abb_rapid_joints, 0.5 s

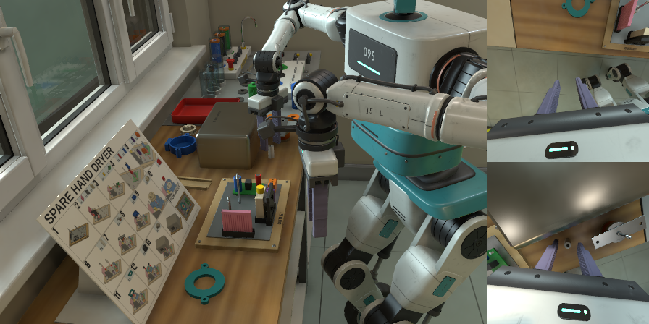R joints 68 86 -86 138 -105 79 -67, 280 -328 51, 0 0 -100, -87 -50 0, 48. L joints 113 60 -104 116 103 -91 39, 399 271 198, 0 0 -100, -26 -97 0, 40. Torso joints 312. Base. Camera 712 955 764, -22 -84 -50, -95 30 -8
T_ROB_R: MoveAbsJ [67.8,86.4,-86.2,137.9,-105.0,78.9,-67.0], vmax, fine, tool0;
T_ROB_R: g_MoveTo 47.9;
T_ROB_L: MoveAbsJ [113.0,60.5,-103.9,115.9,102.7,-91.0,39.0], vmax, fine, tool0;
T_ROB_L: g_MoveTo 40.3;
Set_torso [311.8];
Set_base [0.0,0.0,0.0];

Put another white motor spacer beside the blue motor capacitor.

T_ROB_R: MoveAbsJ [65.3,85.6,-87.8,136.3,-107.7,75.9,-67.2], vmax, fine, tool0;
T_ROB_R: g_MoveTo 7.9;
